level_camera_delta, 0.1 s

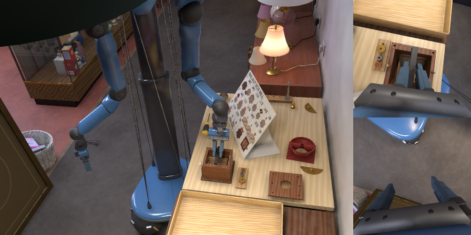R -653 1385 1427, 0 100 0, 33 0 -94, 94. L 73 1192 1225, -13 88 -46, -97 -2 25, 21. Base. Camera 2111, -6 61 79, 99 10 0

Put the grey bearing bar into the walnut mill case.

R500500500 L500504499500500499480 B500500500
